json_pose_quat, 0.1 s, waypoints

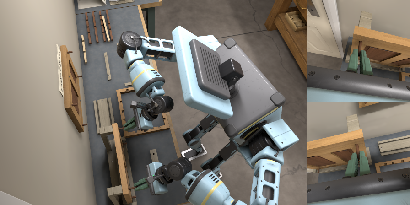R 506 -108 261, 71 -19 -67, -26 -97 0, 7. L 575 142 259, 72 -20 -67, -27 -96 0, 7. Base. Camera 636 384 1374, -23 -43 -87, -88 47 0
{"right": {"position": [0.506, -0.108, 0.261], "rotation": [0.051, 0.907, -0.120, 0.401], "gripper": 0.007}, "left": {"position": [0.575, 0.142, 0.259], "rotation": [0.056, 0.905, -0.123, 0.403], "gripper": 0.007}, "base": [0.000, 0.000, 0.000]}

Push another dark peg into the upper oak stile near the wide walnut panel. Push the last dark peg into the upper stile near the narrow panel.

{"right": {"position": [0.512, -0.110, 0.261], "rotation": [0.051, 0.902, -0.121, 0.410], "gripper": 0.000}, "left": {"position": [0.581, 0.140, 0.259], "rotation": [0.056, 0.905, -0.123, 0.404], "gripper": 0.000}, "base": [0.000, 0.000, 0.001]}
